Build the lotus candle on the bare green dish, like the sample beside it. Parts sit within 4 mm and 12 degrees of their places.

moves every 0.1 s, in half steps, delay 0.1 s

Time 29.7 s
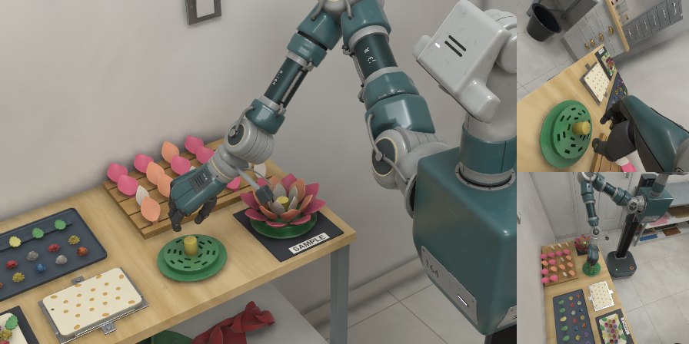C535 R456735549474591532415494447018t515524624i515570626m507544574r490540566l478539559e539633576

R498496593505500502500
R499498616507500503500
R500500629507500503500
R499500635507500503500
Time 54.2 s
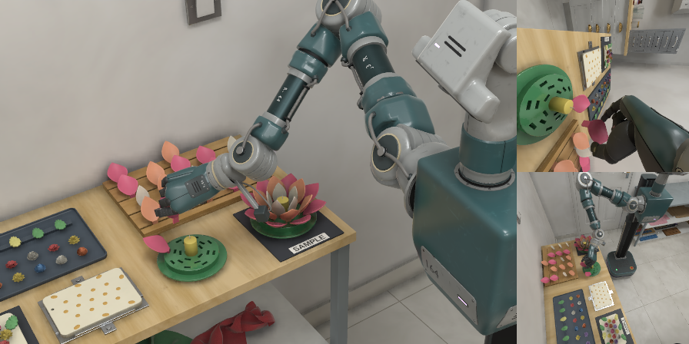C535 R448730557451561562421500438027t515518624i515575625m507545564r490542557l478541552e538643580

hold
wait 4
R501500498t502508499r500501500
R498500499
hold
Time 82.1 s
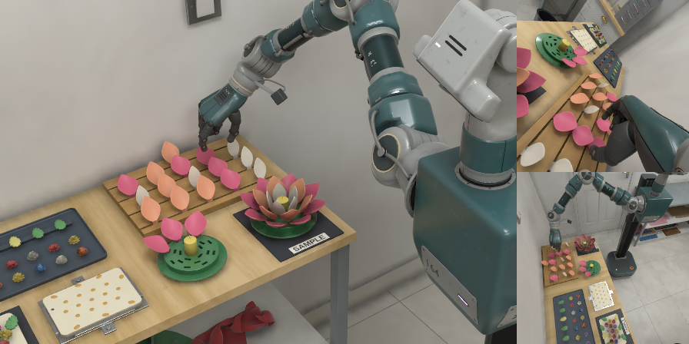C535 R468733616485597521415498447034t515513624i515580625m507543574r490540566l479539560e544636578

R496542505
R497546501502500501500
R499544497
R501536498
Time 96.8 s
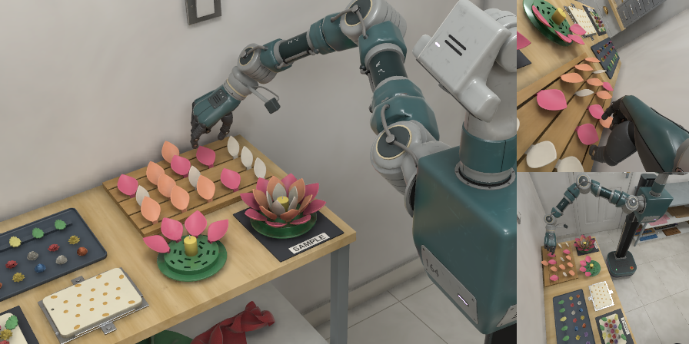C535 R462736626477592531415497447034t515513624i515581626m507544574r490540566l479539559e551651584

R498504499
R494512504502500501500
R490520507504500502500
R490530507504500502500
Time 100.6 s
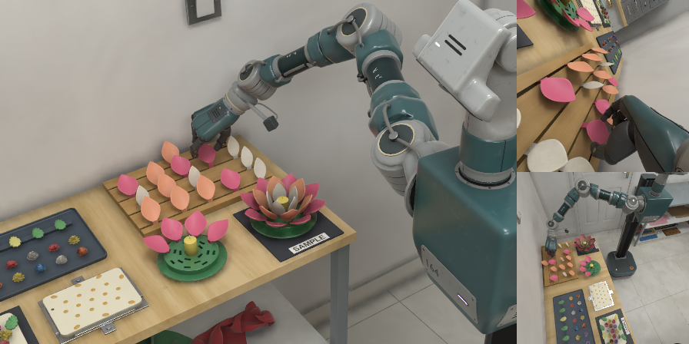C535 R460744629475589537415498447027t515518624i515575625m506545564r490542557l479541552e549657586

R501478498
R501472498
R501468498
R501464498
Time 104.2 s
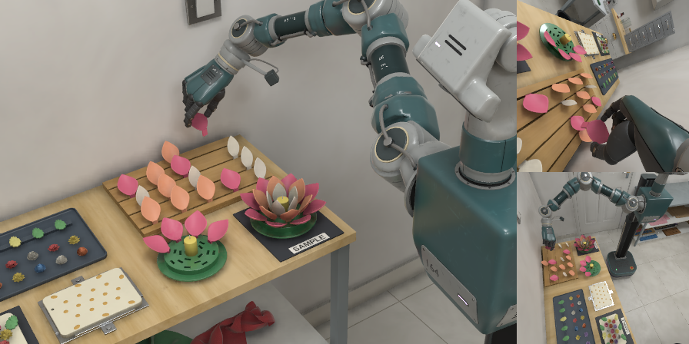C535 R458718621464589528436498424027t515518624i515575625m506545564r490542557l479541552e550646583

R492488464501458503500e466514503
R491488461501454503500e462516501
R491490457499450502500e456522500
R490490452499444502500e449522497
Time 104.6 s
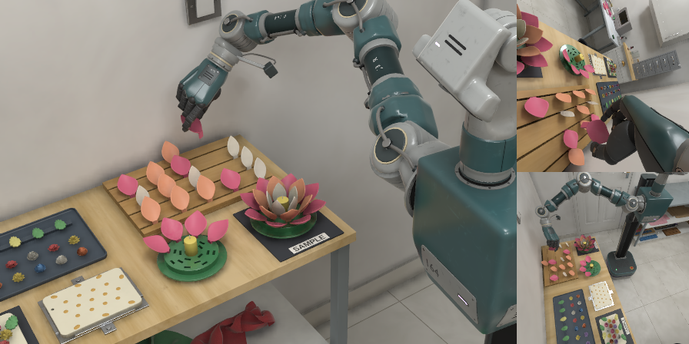C535 R455716613456588516464498407027t515518624i515575625m506545564r490542557l479541552e544648583

R491490450501440503500e443524497
R492492448501438503500e439528495
R494494449499440502500e438530492
R496496455499444502500e442534492
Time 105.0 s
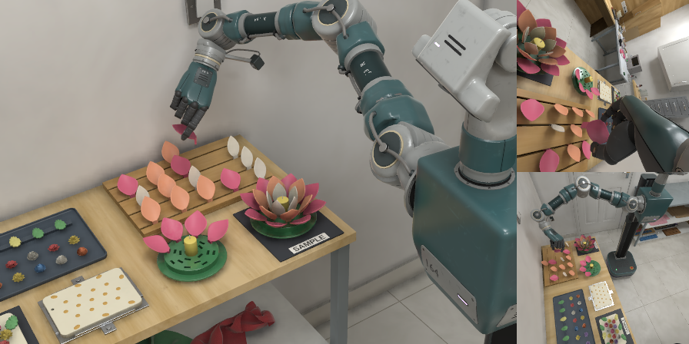C535 R453714601452588495508499400027t515518624i515575625m506545564r490542557l479541552e533651581

R499498458499450502500e449532493
R501498463499454502500e454530491
R502498466499458502500e460530491
R503500469497462501500e465532491
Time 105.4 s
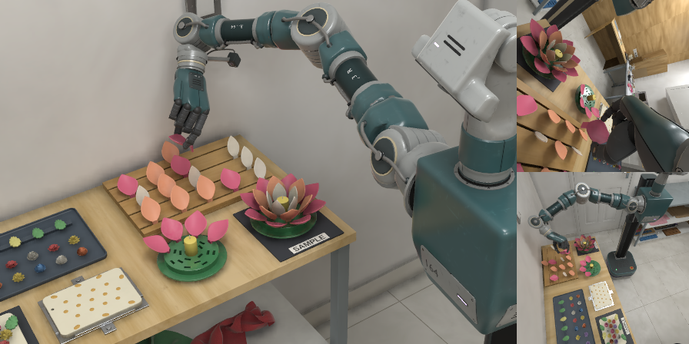C535 R452714593456587479540499409027t515518624i515575625m506545564r490542557l479541552e526654580

R504500471497466501500e468530493
R504500476499470502500e473524492
R504500476499472502500e477524492
R506498476500472500500e475522491
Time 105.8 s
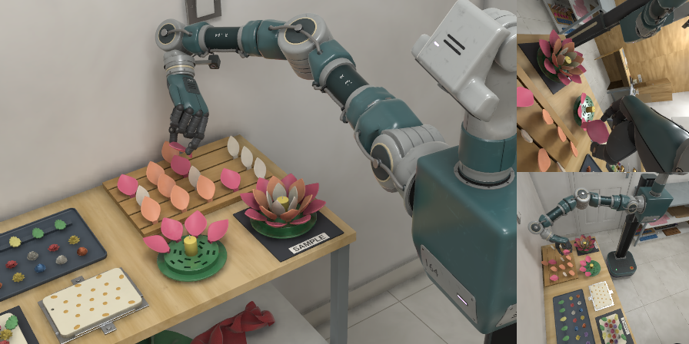C535 R452715587463587466565498424027t515518624i515575625m506545564r490542557l479541552e519659578

R508498477500474500500e479518493
R509498480499476502500e482506492
R509498480499478502500e478488486
R509498480500478500500e472476479
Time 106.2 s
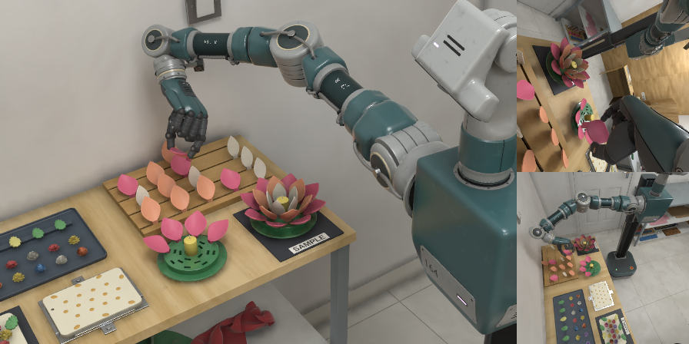C535 R453715583469586460577498436027t515518624i515575625m506545564r490542557l479541552e516661577

R509500475500476500500e464468473
R508500473497470501500e456464461
R508500471497464501500e444462449
R509502465497454501500e438464438
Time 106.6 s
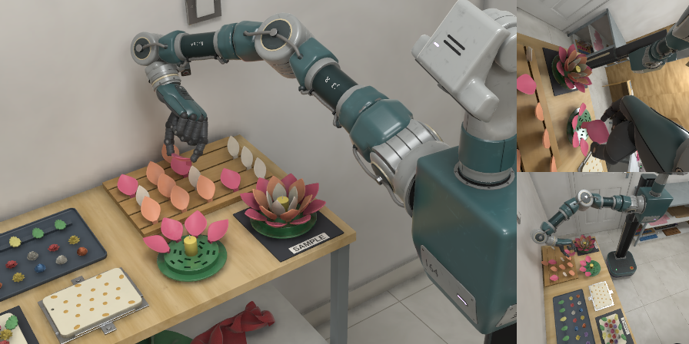C535 R454715578479586454590498455027t515518624i515575625m506545564r490542557l479541552e506651568

R511504455497440501500e446472444
R515506452497434501500e469486467
R517506457497436501500e490496489
R518506460497438501500e498500499
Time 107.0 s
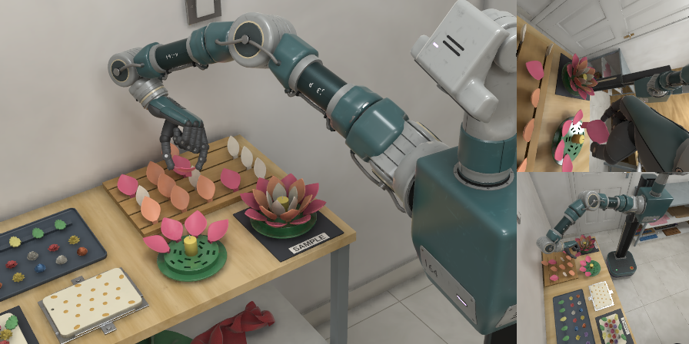C535 R456717569501585448600498499027t515518624i515575625m506545564r490542557l479541552e499645560

R517506457498434499500e495494491
R518506455498430499500e486480476
R519506456496432498500e484470467
R520504459496438498500e489468467
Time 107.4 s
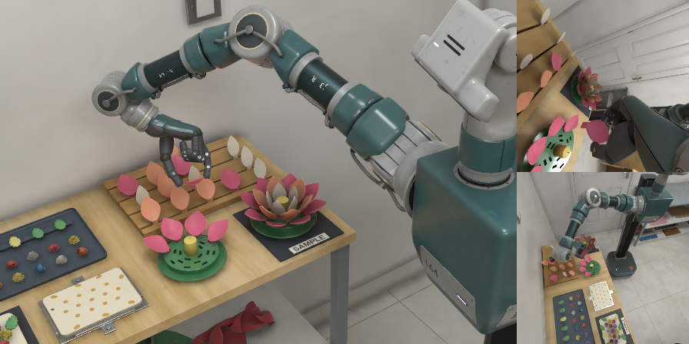C535 R460719560528584454588498548027t515518624i515575625m506545564r490542557l479541552e498640556

R522504466499442497500e492472473
R520504469499446497500e494478478
R517504470498452499500e497480481
R517504472498456499500
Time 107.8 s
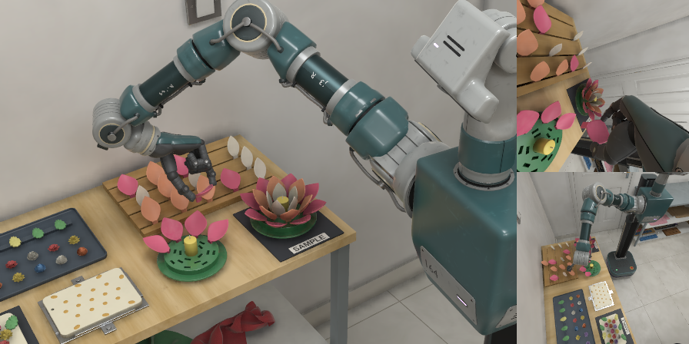C535 R464720553546583469559497580027t515518624i515575625m506545564r490542557l479541552e497634551

R517502477499458497500
R516502479501462498500
R513500480500468500500
R512500483498472499500e502496501
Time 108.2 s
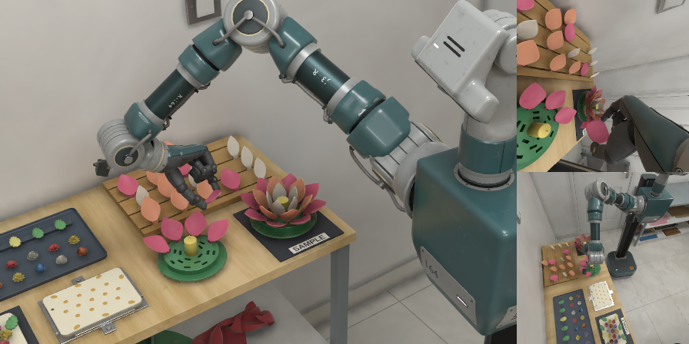C535 R467721549554582482535497594027t515518624i515575625m506545564r490542557l479541552e497631549

R511500485499476497500e502502505
R509502489501478498500
R508500491500482500500
R507498490500488500500
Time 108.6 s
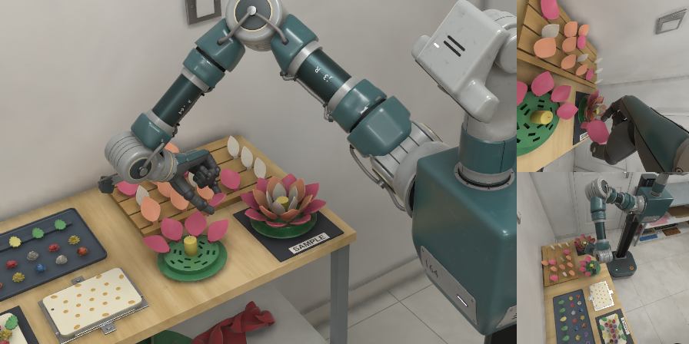C535 R469721546558581494515497599027t515518624i515575625m506545564r490542557l479541552e498629548

R505498493500492500500
hold
hold
hold
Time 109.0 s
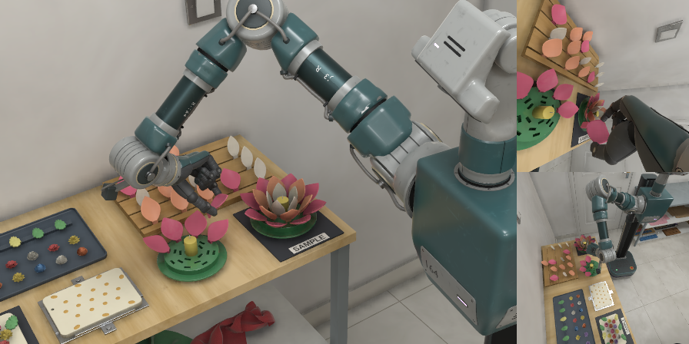C535 R470721545558581497510497599027t515518624i515575625m506545564r490542557l479541552e498629548

hold
hold
R504498500
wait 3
R503502499
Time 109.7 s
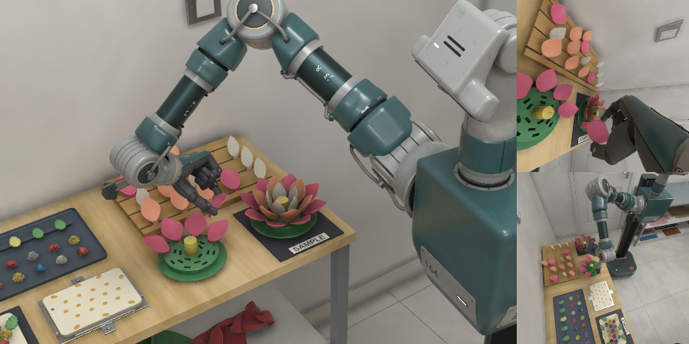C535 R470721545558581497510497599027t515518624i515575625m506545564r490542557l479541552e498629548

R503508499
R503518499
R503528499
R503534499
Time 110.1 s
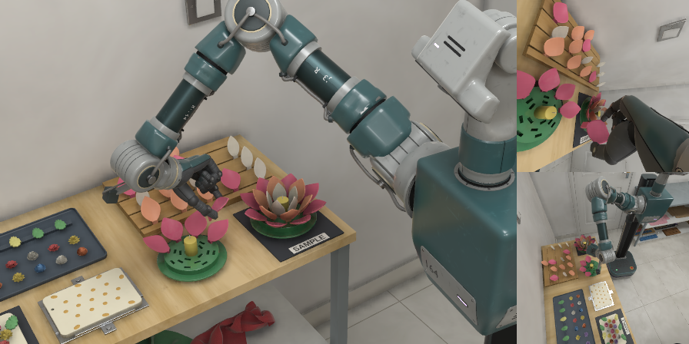C535 R470725545558581497510497599027t515518624i515575625m506545564r490542557l479541552e497631548

R503532497
R503522497
R503512499
hold
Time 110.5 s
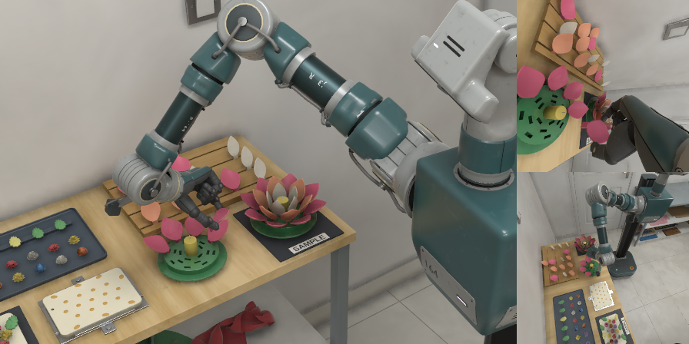C535 R470730545558581497510497599027t515518624i515575625m506545564r490542557l479541552e494634547

hold
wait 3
R503500497
R503504497
R502512496498500499500
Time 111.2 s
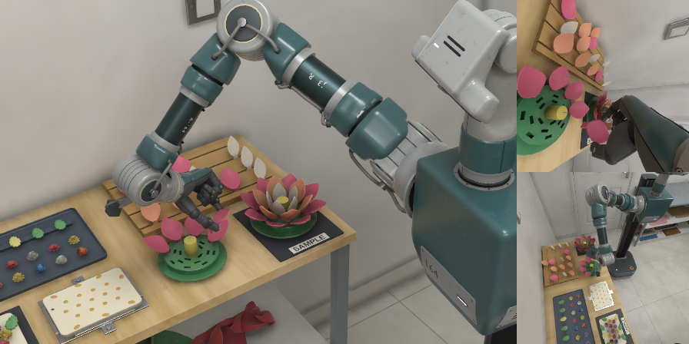C535 R470731545558581497510497599027t515518624i515575625m506545564r490542557l479541552e494634547

R501522494496500498500
R501530494
R502534496498502499500
R501530498
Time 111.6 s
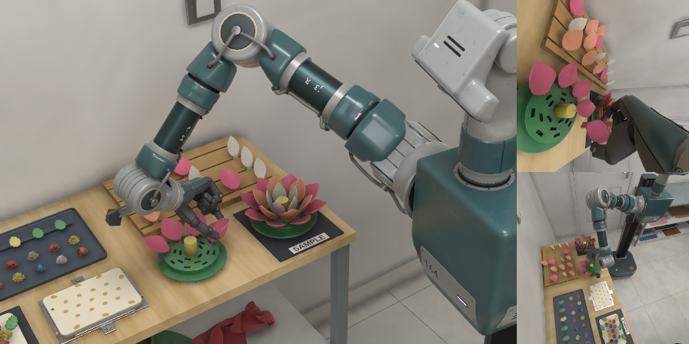C535 R470737544559580495510499599027t515518624i515575625m506545564r490542557l479541552e491638546

R503524499500500500500
R503516499
hold
R503500499
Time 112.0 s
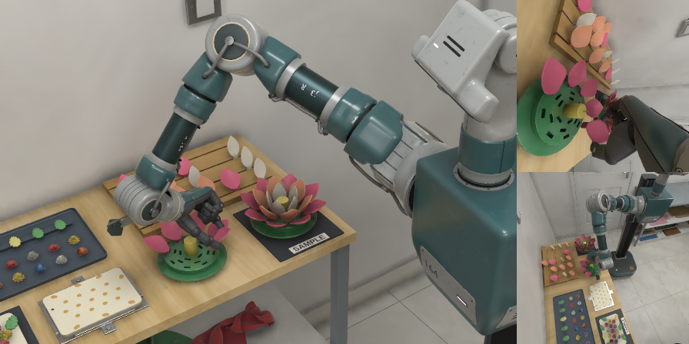C535 R470741544560580495510499599027t515518624i515575625m506545564r490542557l479541552e489640545

hold
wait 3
R503500499499498502500
R504504500499496502500
R504510500
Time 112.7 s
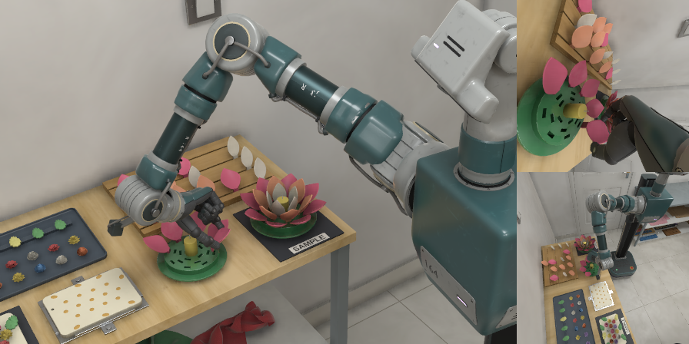C535 R470742544559581495509499600027t515518624i515575625m506545564r490542557l479541552e490640546

R504514500
R502510501
hold
hold
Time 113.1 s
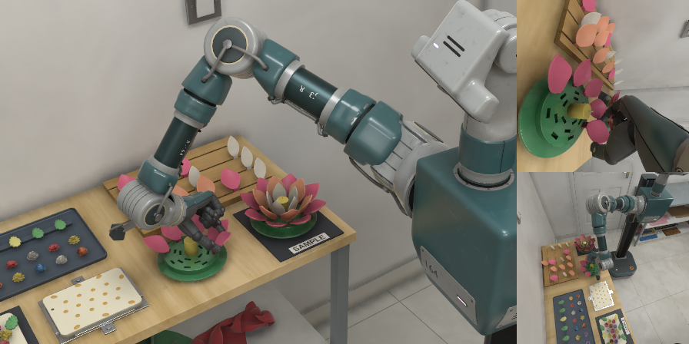C535 R470744544559581496509499600027t515518624i515575625m506545564r490542557l479541552e489641545

hold
hold
R503500499
R503502499
R503502499
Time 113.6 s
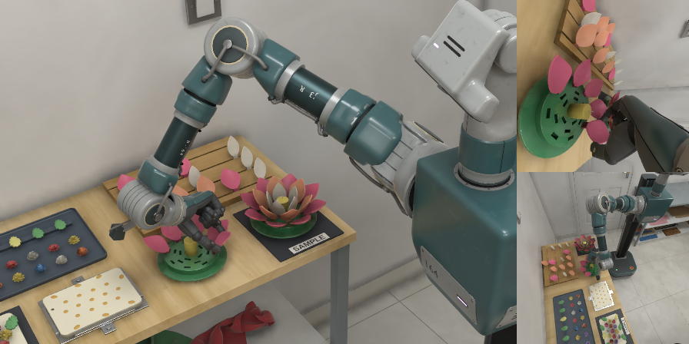C535 R470744544559581496509499600027t515518624i515575625m506545564r490542557l479541552e489642545

R503502499
Rt501504500i500497500
Rt499500500i500499500
Rt500499500i500501500
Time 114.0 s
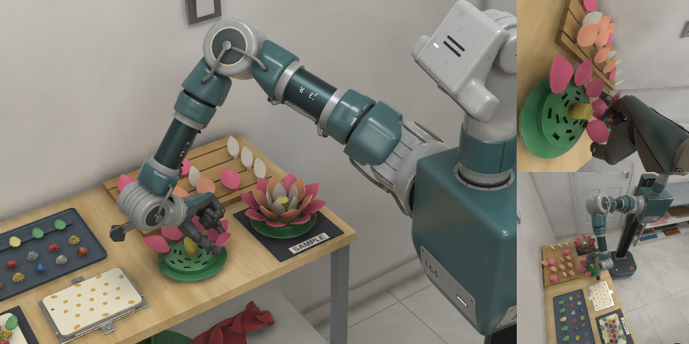C535 R470745544559581496509499600028t515517624i515576626m506545564r490542557l479541552e488642545

Rt500498500i500502500
Rt500498500i500502500
Rt500498500i500502500
Ri500502500m500499502r500500502l500500502
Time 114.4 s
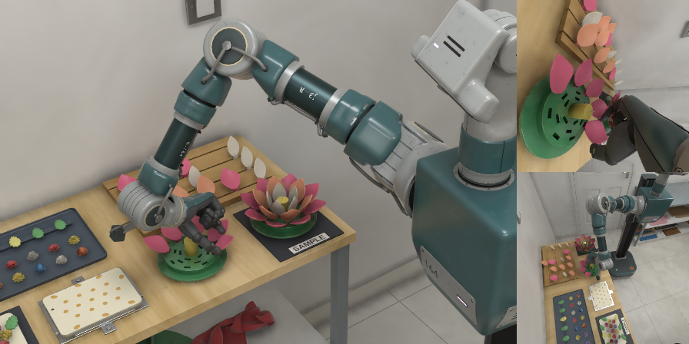C535 R470745544559581496509499600031t515515624i515578626m506545564r490542557l479541552e488642545

Ri500502500m500499505r500498503
Rm500500506r500499506l500498505
Rm500500506
Rm500500505r500500504l500500503
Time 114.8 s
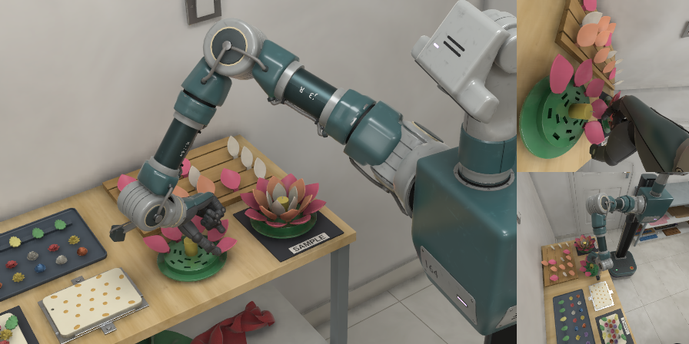C535 R470745544559581496509499600032t515514624i515579626m506544571r490540563l478539557e488642545

Rl501500502
Rr500500502l501500502
Rm500500501
R503496499
R503488499
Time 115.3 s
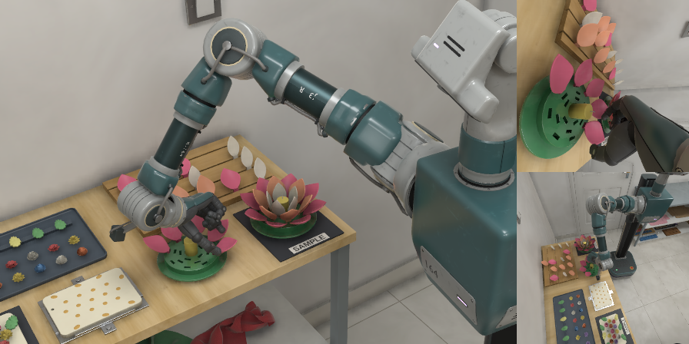C535 R470745544559581496509499600032t515514624i515580626m506544574r490540566l479539559e488642545

R503480499
R503472499
R503464497
R503462497500502500500
